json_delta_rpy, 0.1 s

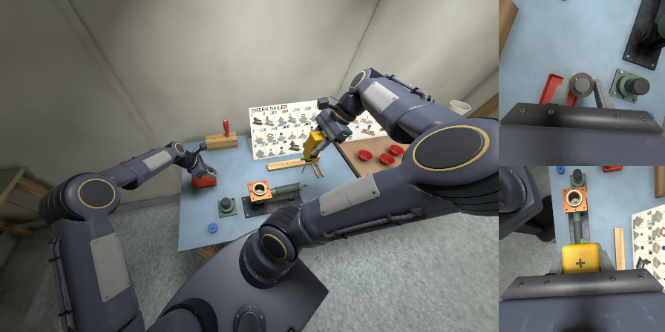R 192 -478 1165, 20 36 -91, 87 -49 0, 42. L 495 -207 934, -13 -48 -87, -97 25 0, 42. Base. Head -41 53. Camera 29 -51 1590, 46 -39 -80, -65 -76 0

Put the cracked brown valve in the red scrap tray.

{"right": {"grip": 0.29}, "left": {"position": {"x": 17.0, "y": 7.4, "z": -12.5}, "grip": 0.29}}
